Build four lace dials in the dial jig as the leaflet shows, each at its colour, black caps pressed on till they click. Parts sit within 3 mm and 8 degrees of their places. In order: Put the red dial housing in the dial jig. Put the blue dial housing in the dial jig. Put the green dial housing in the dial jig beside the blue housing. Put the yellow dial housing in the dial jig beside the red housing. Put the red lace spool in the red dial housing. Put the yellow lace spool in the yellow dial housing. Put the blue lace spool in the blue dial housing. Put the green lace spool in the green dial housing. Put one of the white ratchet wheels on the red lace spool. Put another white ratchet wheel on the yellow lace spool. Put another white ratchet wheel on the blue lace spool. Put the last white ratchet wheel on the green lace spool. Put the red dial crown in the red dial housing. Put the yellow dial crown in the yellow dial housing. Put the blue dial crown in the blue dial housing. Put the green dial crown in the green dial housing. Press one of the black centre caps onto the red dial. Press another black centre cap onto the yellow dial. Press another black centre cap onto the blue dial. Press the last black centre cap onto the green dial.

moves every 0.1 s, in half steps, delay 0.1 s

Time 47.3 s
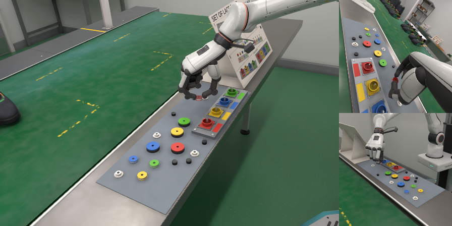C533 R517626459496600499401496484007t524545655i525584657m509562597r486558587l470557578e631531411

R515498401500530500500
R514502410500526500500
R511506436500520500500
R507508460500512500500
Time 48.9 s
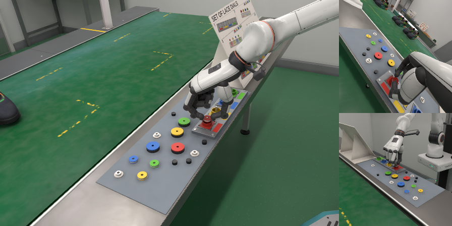C533 R521630433496600500401496512007t524545655i525584657m509562597r486558587l470557578e643525395

R502508501
hold
hold
Rt500502499
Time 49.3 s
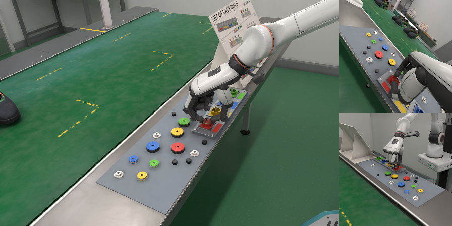C533 R521632433496600500401496512007t524545655i525584657m509562597r486558587l470557578e643525396

R502496501t500501500i500499500
R502494501t500499500i500501500
R501492498t500498500i500502500
R493488491500502500500t500497500i500503500
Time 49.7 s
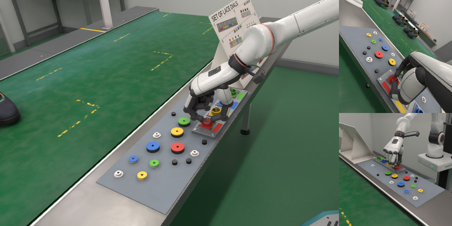C533 R521631433496600500401496512009t524544655i525585657m509562597r486558587l470557578e643525396

R483486481500504500500t500494500i499508500m500500503r500500503l500500502
R465488460500508500500t500494499i499509499m500499506l500498503
R448492442500512500500t500497499m499499506l501498504
R437494432500516500500m499500505r499500503l501499503
